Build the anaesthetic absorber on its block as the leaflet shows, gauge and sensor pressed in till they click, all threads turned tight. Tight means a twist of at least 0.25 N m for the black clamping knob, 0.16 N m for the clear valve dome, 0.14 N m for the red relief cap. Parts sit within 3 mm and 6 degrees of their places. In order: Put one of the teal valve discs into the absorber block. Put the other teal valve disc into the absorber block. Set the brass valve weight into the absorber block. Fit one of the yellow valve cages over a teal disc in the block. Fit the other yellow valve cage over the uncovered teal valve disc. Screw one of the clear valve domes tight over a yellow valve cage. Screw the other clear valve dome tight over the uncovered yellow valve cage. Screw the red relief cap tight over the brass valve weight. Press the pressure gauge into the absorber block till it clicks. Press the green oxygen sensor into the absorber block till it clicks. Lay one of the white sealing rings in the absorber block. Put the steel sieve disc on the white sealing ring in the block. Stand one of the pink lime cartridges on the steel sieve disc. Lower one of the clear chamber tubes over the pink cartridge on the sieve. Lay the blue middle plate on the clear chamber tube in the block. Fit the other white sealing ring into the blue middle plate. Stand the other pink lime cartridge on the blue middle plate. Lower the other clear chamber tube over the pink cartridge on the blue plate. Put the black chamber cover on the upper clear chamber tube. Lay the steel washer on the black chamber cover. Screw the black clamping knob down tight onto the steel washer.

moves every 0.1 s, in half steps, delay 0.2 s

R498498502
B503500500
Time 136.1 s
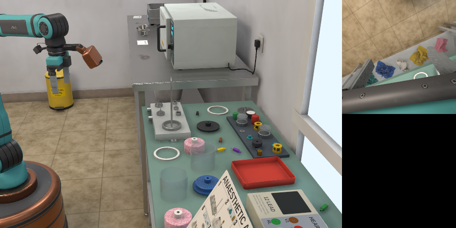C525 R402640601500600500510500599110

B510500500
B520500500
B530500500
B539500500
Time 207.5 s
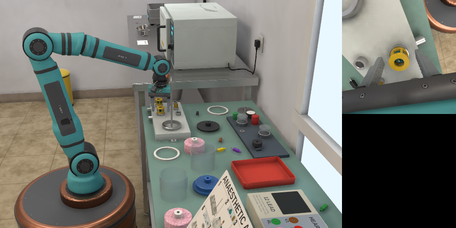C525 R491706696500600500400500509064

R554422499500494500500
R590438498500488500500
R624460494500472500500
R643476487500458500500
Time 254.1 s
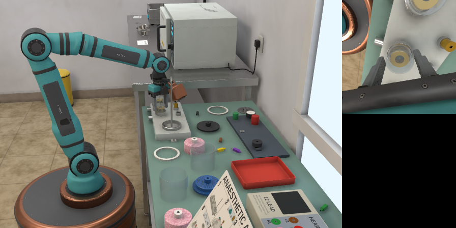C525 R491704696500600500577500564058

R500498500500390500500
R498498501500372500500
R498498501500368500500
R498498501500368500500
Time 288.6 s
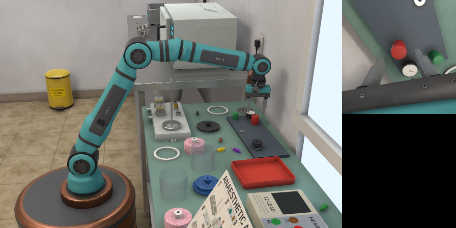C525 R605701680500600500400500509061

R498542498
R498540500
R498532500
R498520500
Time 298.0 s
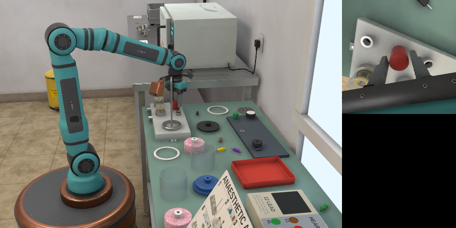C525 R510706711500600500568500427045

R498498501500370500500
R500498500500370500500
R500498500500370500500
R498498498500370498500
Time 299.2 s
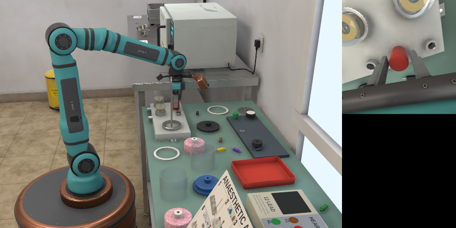C525 R510706712500600499492501600045

R498498499500370500500
R498498499500370500500
R499498499500370500500
R499498498500370500500
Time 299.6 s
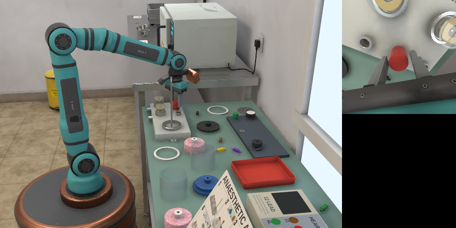C525 R510706712500600500429500570045

R497498499500370500500
R498498498500376502500
R498498500500414502500
hold
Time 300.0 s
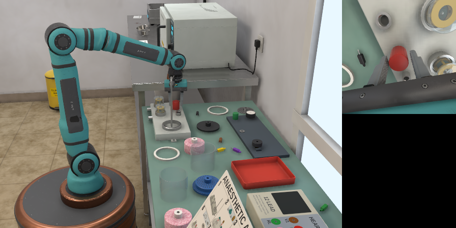C525 R510706712501600500401501487045

R498498499500488500500
hold
hold
R498496499500500500487
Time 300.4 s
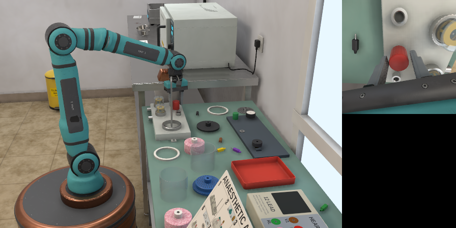C525 R510706712500600500408500460045

hold
hold
R498498499
R498498499500508500500
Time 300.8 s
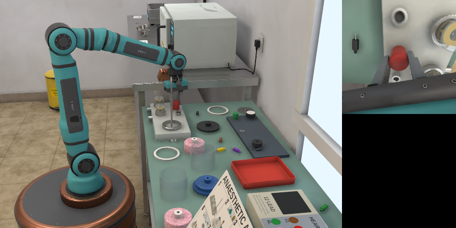C525 R510706712500600500408500460035

R498498499500546500500
R498498499500588500500
R498498499501618498500
R498498498500628498500
R498498498502630500500
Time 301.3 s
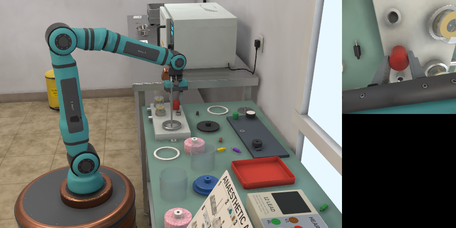C525 R510706712500600500401500483035

R498498498500630500500
R497498499500630500500
R496498498499630498500
R497498497499630499500
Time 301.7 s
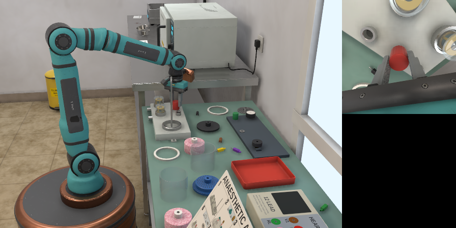C525 R510706712500600500419500559035

R497498498500630500500
R496498499500630500500
R496498499500630500500
R496498498500630500500
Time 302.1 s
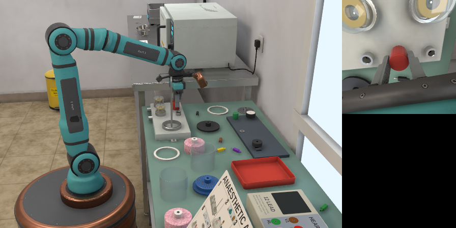C525 R510706712500600500476500597035

R496498499500630500500
R496498500500630500500
R497498500500630500500
R496498499500630500500
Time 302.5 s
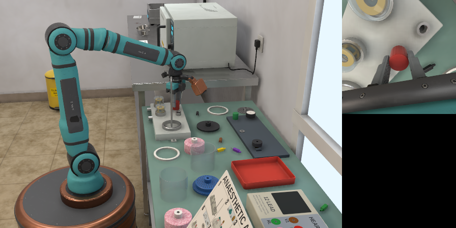C525 R510706711500600500562500578035

R496498500500630500500
R496498501500630500500
R496498500500632500500
R496498500500632500500
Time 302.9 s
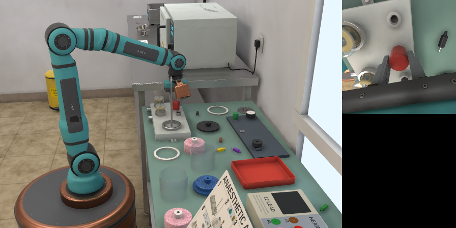C525 R510706711501600500600499509035

R496498501501624502500
R497498499501584502500
R497498500501542502500
hold
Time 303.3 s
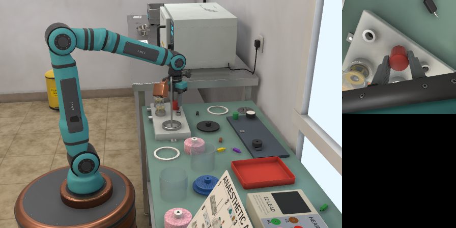C525 R510706711500600500576499434035

hold
hold
R497498500500500500510
hold
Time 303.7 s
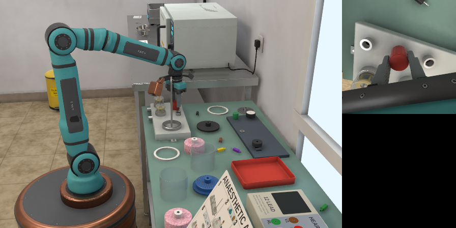C525 R510706711500600500562500422035

hold
hold
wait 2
R498498499500492500500
R498498499500454500500
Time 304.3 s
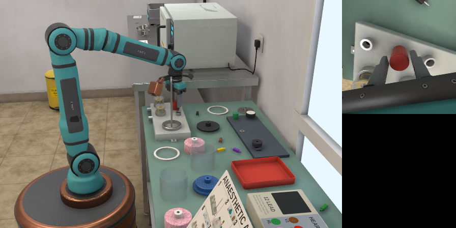C525 R510706712500600500562500422045

R498498499500412500500
R499498499500382500500
R499498498500372500500
R497498499500370500500
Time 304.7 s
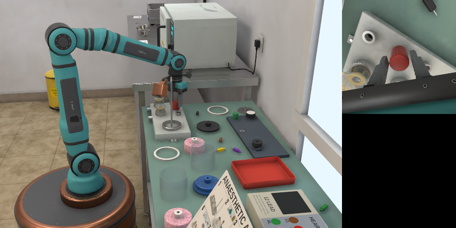C525 R510706712500600500584500446045

R498498501500370500500
R498496500500370500500
R498496500500370498500
R498498499501370498500
